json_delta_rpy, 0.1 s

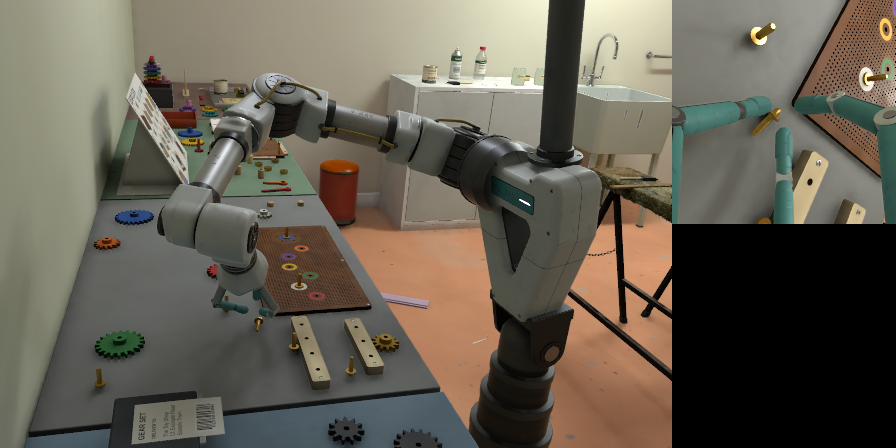R 493 -189 49, -28 -58 -77, -95 4 31, 23, tips 0 -19 200, 15 8 200, -16 9 200. Base. Camera 741 794 625, -35 -86 -37, -93 36 6

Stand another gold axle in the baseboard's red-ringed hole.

{"arm": {"position": {"x": 0.3, "y": 0.0, "z": -0.2}, "rotation": {"roll": -0.9, "pitch": 0.5, "yaw": 1.0}}}
